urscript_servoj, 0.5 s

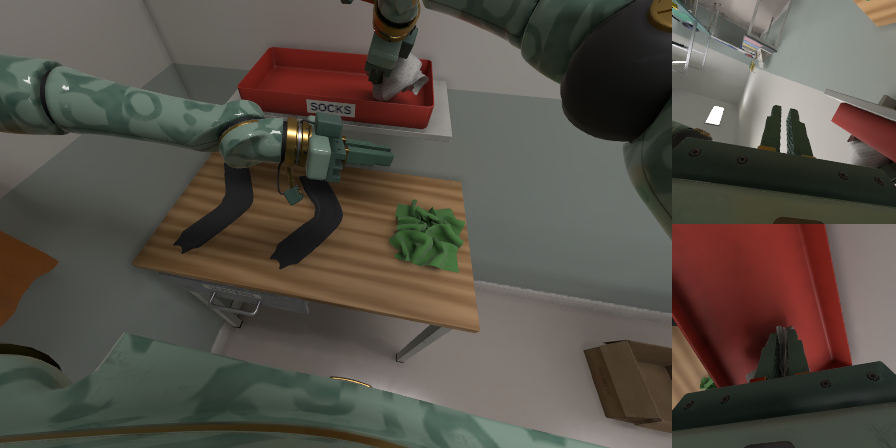R joints 109 -10 -111 34 -96 69 -60, 684 46 1187, 52 17 -84, 85 -10 51, 11. L joints 103 47 -115 119 -112 -7 -149, 447 6 1169, 27 -94 -22, 94 31 -17, 9. Torso joints 407. Base. Head 11 54. Camera 116 15 1434, 57 12 -81, 20 -98 0
servoj([1.8958, -0.1786, -1.9440, 0.5920, -1.6765, 1.2101, -1.0539]) # right
rq_move(230) # right
servoj([1.7959, 0.8130, -2.0020, 2.0808, -1.9535, -0.1280, -2.5986]) # left
rq_move(234) # left
set_torso([0.407])
set_base([0.000, 0.000, 0.0000])
set_head([0.1994, 0.9487])

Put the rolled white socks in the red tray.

servoj([1.8917, -0.1576, -1.9560, 0.6557, -1.7013, 1.1686, -0.9864]) # right
rq_move(236) # right
servoj([1.7953, 0.8127, -2.0012, 2.0806, -1.9534, -0.1273, -2.5991]) # left
rq_move(233) # left
set_base([0.000, 0.000, -0.0005])
